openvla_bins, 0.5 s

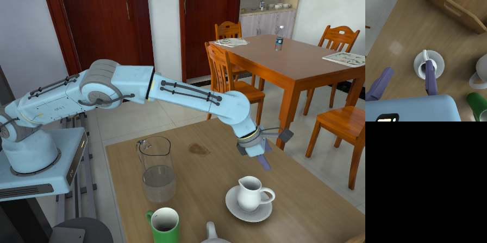R 235 121 656, 54 80 28, -33 50 -80, 72. Base. Camera 657, -4 -85 -52

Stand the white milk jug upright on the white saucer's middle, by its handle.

done
